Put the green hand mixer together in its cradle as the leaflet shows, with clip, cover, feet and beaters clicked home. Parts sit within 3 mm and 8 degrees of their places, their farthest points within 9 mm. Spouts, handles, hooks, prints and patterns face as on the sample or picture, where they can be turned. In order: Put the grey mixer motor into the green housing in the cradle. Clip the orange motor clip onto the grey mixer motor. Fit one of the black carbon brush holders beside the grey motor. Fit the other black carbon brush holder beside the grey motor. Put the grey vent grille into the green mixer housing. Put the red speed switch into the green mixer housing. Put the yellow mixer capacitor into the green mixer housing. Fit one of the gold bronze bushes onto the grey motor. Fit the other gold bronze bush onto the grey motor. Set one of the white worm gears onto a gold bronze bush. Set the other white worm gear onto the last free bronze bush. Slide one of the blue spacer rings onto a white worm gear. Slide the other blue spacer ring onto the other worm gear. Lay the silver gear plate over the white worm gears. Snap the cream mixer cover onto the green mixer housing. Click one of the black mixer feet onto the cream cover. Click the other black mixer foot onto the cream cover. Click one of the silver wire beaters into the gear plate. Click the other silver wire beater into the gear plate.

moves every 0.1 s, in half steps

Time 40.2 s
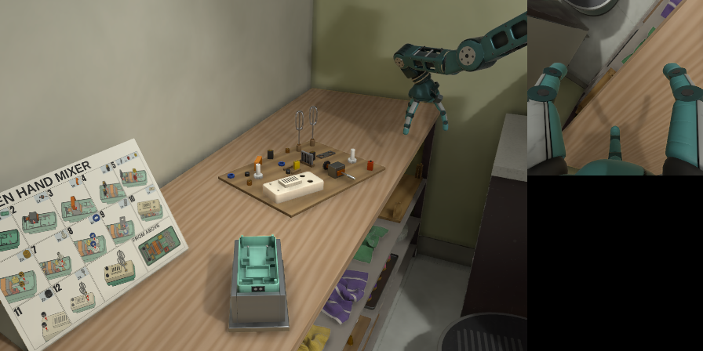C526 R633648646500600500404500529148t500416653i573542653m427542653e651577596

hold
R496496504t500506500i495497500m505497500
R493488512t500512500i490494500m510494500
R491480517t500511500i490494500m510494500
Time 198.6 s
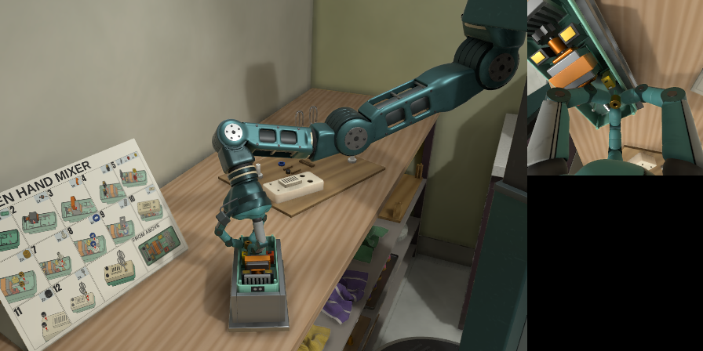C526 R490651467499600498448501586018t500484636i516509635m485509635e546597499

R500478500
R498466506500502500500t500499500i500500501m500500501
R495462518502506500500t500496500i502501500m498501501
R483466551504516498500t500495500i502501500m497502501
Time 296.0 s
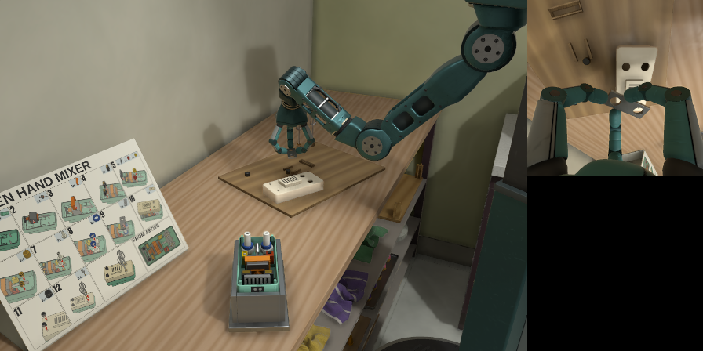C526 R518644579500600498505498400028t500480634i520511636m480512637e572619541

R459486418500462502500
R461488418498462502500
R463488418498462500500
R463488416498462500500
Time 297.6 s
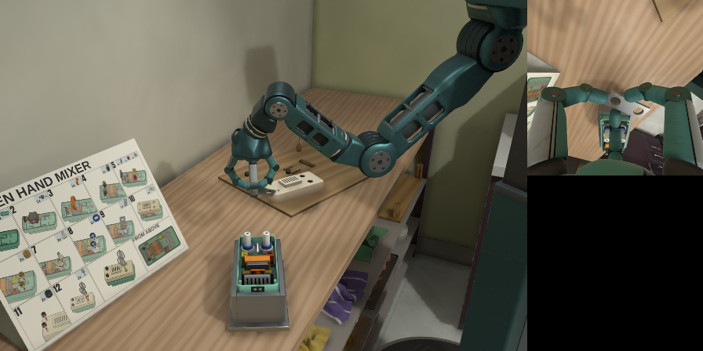C526 R492636503500600498592499460028t500480634i520511636m480512637e563614508

R483494393498464502500
R487496389498462500500
R493496388498462502500
R499498390498464502500
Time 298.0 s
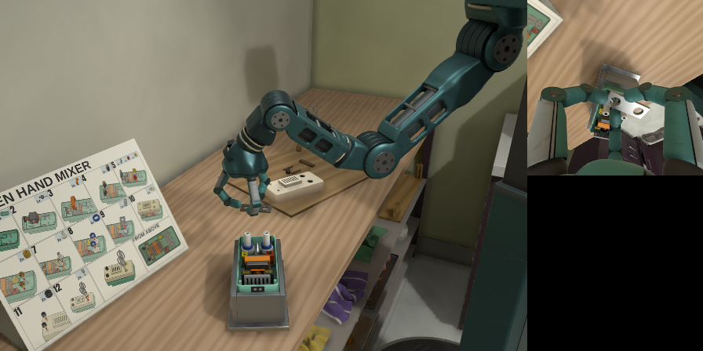C526 R490636479500600498599499486028t500480634i520511636m480512637e561610499

R501500398498468502500
R502508432498478502500
R502516468
R502522494498498500500
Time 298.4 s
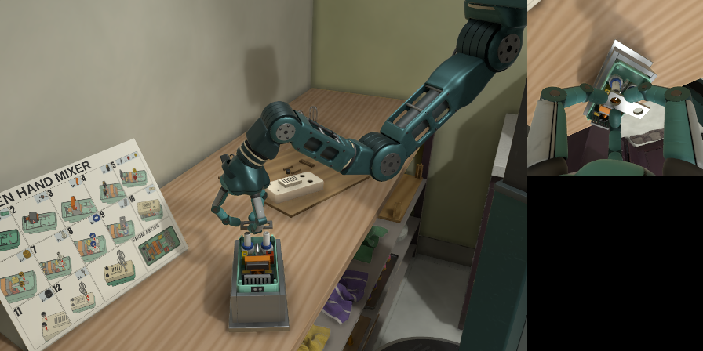C526 R490637467500600497600500499028t500480634i520511636m480512637e562609492

R500518500
R500510502
R500504500500500500500
hold
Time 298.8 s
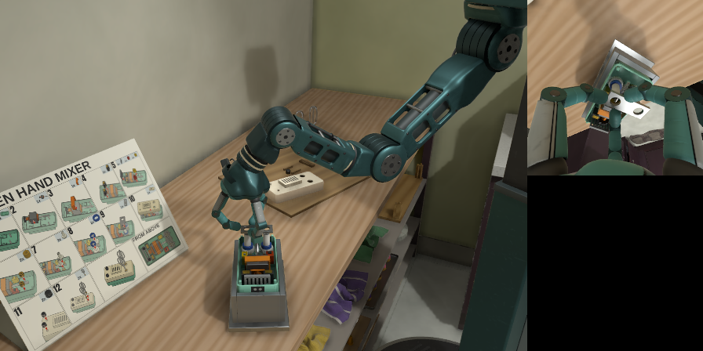C526 R490640467500600497600500499028t500480634i520511636m480512637e563610493

hold
R500498502
hold
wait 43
R500506500
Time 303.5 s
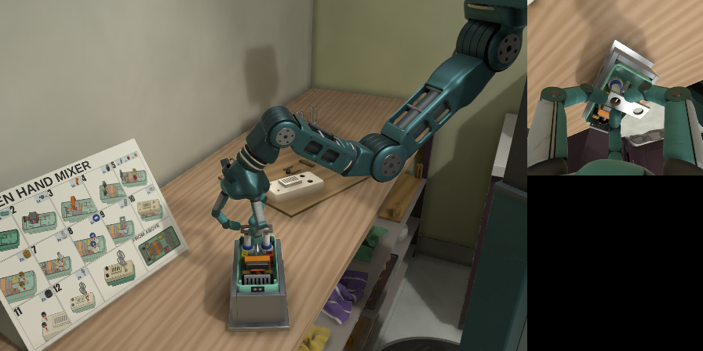C526 R490640467500600497600500499028t500480634i520511636m480512637e563610493

R500512500500502500500
R500518500
R500516500
hold
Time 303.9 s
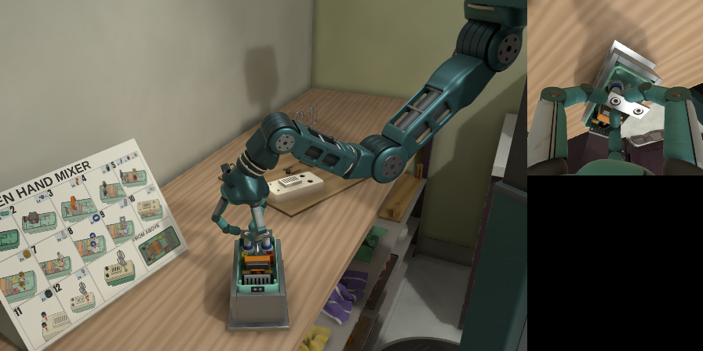C526 R490643467500600497600500498028t500480634i520511636m480512637e563610493

hold
R502500500
hold
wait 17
R500508502
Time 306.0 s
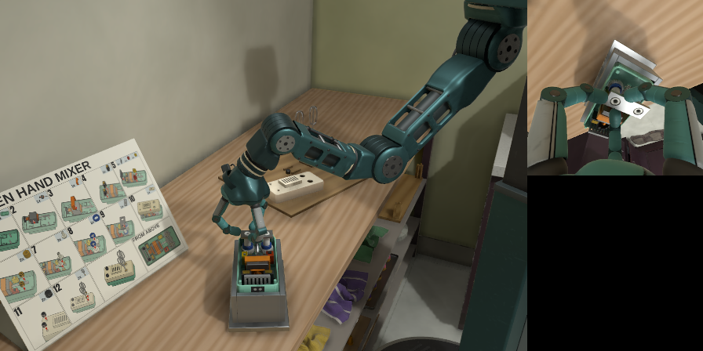C526 R490643467500600497600500499028t500480634i520511636m480512637e564611493

R500514502
R500520500
R500518500
R500518500
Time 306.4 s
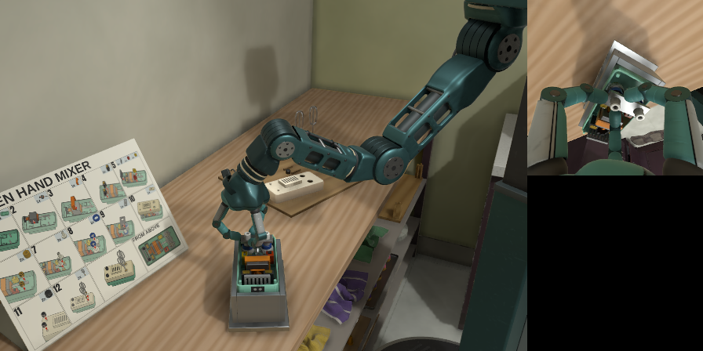C526 R490647467500600497600500499028t500480634i520511636m480512637e564612493

R500516500
R500512500t500499501i497498498m504498498
Rt500496502i500500499m500500499
Rt500494502i503502500m497502500
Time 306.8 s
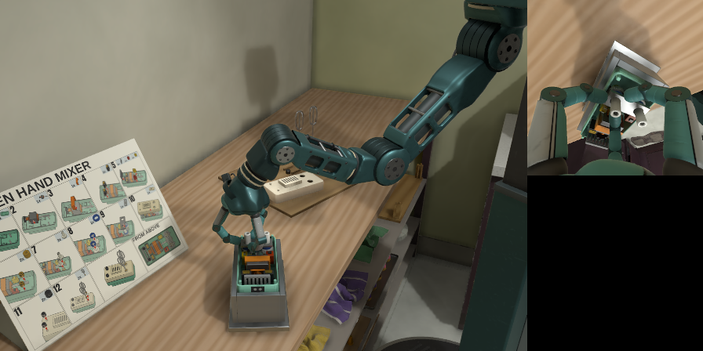C526 R490649467500600497600500499029t500478635i520512636m480512637e565612494

hold
Rm497502500
hold
hold
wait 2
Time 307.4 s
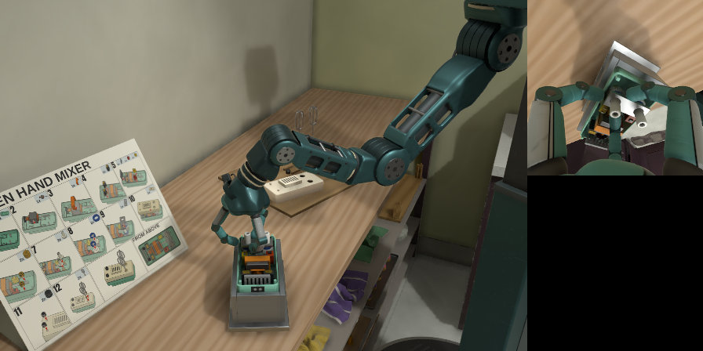C526 R490649467500600497600500499037t500474637i523513636m477514636e565612494

R500484500
R500470500
R500462500
R500466500
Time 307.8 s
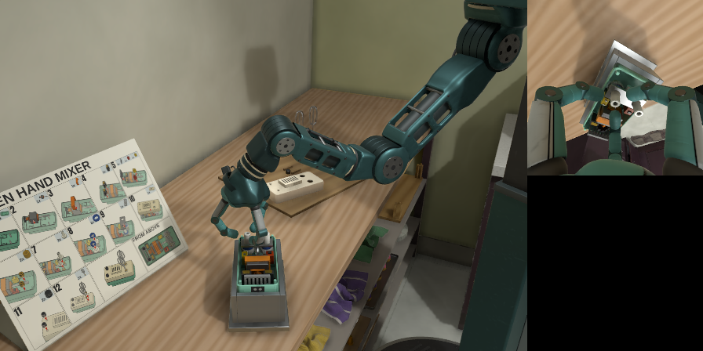C526 R490644467500600497600500498037t500474637i523513636m477514636e564611493

R500478500
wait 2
R500500500
hold
Rt500493506i506503506m495503506
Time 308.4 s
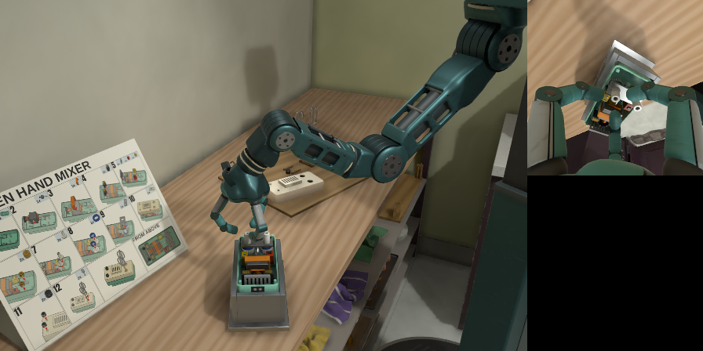C526 R490642467500600497600500499037t500473637i523513637m476514637e563610493

Rt500480513i521512515m479512515
Rt500459517i534520517m466519517
Rt500455510i539523510m461523510
Rt500464503i532518502m469518502
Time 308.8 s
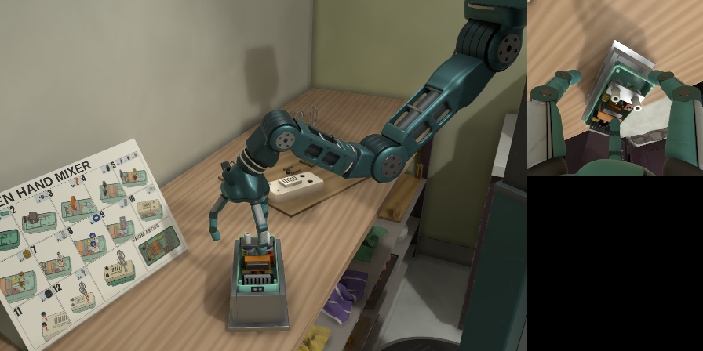C526 R490642467500600497600500499124t500429654i560535655m439535655e563610493

Rt500480498
hold
Ri502501499
hold
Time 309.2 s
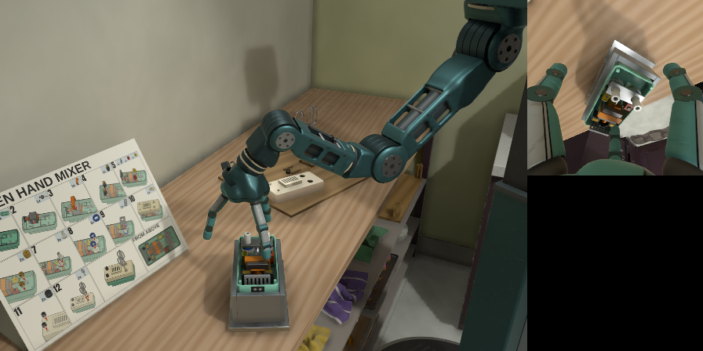C526 R490642467500600497600500499148t500416653i573542653m428542653e563610493

R500498500t500506500i498499500m502499500
R500492500t500514500i493496500m507496500
R500484502t500512500i490494500m509495500
R500478506502502500500t500509499i491495499m509495499
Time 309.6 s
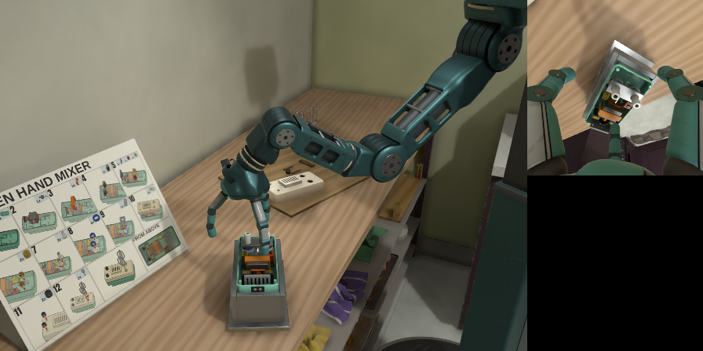C526 R490639467500600497600500498130t500429653i564537653m435537653e563610493

R499474514502506500500t500505499i491495499m508495499
R493474543500516500500t500504500i490494500m509495499
R491478575500528500500t500504500i489494500m510494500
R492482595502536498500t500505500i489494500m510494500
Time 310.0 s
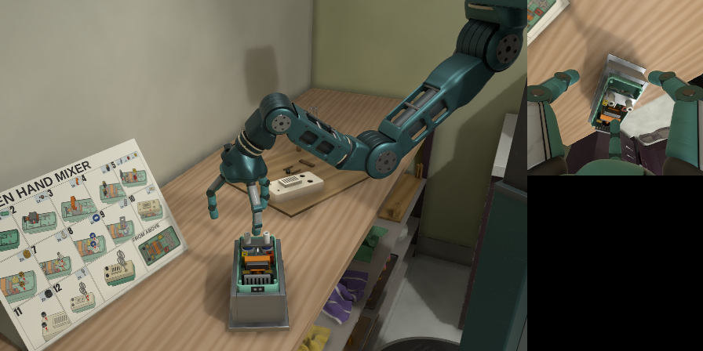C526 R489635478500600497599500484109t500434652i552530652m447531652e561609495

R494484599502538498500t500507500i490494500m511494500
R496486598500538500500t500508500i489494500m510494500
R502490598502540500500t500508500i489494500m510494500
R506494596502540498500t500508500i490494500m510494500
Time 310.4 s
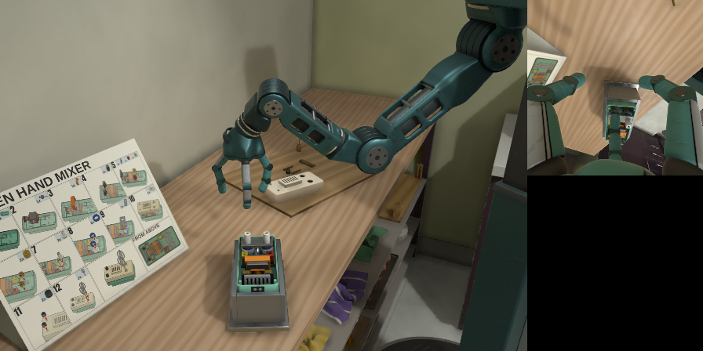C526 R488632499500600498590499457084t500444652i540523652m459524652e559610503

R510496594502538498500t500509500i491495500m510494500
R514498593502538500500t500509500i496498500m504497500
R518502593502538500500t500512500i497498500m504498500
R520504591500538498500t500512500i498499500
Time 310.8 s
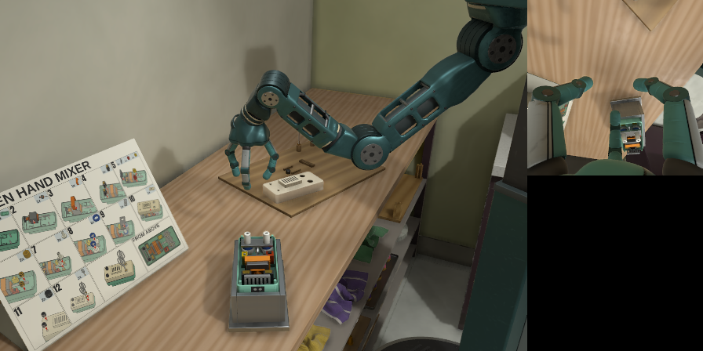C526 R492632518500600498575499434065t500456652i534520653m465520653e559611511

R524506589500538498500t500502500i494497499m506497499
R528508586502538500500t500501500i499499500m501499500
R531510584502538500500t500501500i499499500m501499500
R533514582502538498500t500506499i496498499m504498499
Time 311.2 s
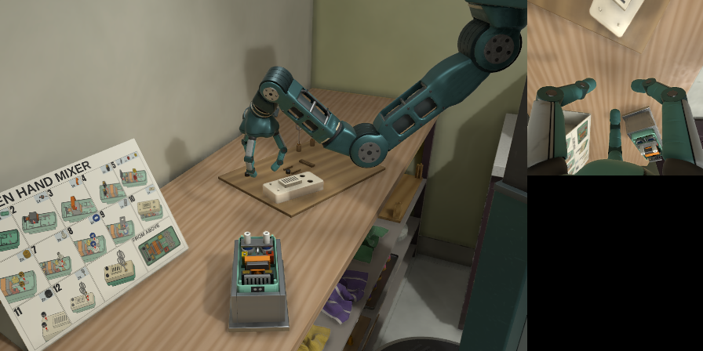C526 R497634536500600499554499416059t500460652i531518652m468518652e561614519

R535516582502538498500t500502500i501501500m499500500
R539520578502538500500t500501500
R541522576500538500500
R545524573500540500500
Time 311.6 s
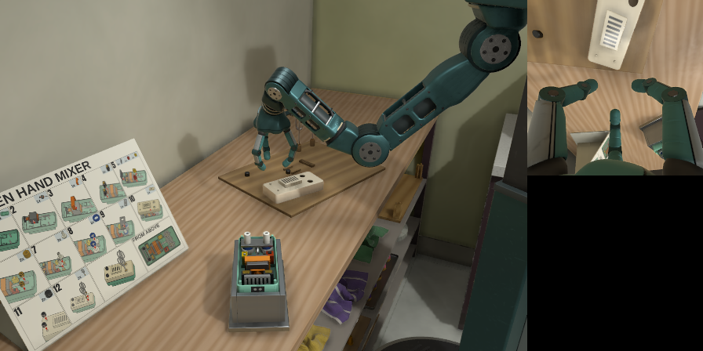C526 R505638552499600499529499404058t500462652i532519652m468519652e565617527

R547528571502538498500
R546530567502538498500
R544534559502534500500
R531536538502522500500
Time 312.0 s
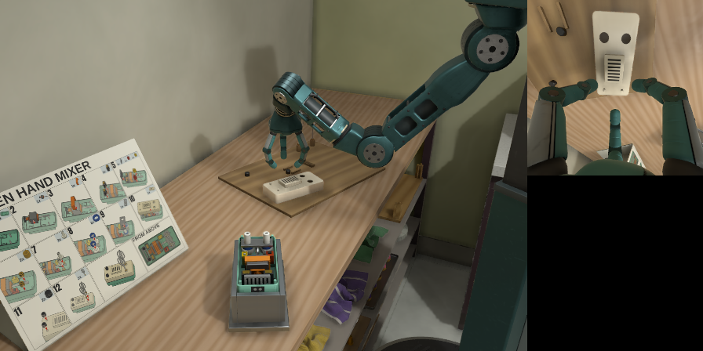C526 R514644564500600500506500400059t500462652i532519652m468519652e570620533

R515538517502510500500
R504534504
R502528500
R500516500500500500500
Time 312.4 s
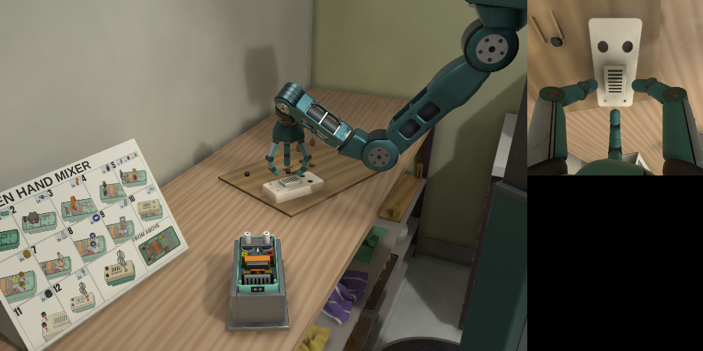C526 R516651566500600500501500400059t500462652i532519652m468519652e573623533

hold
hold
hold
R500510498
R500520498
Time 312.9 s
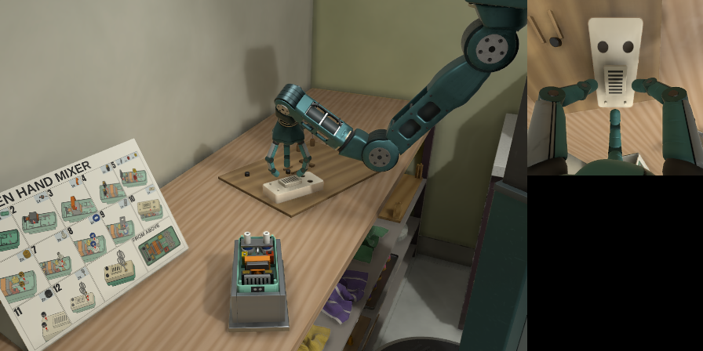C526 R516652567500600500501500400059t500462652i532519652m468519652e574623533

R500530500
R500532500
R500530500
R500522500
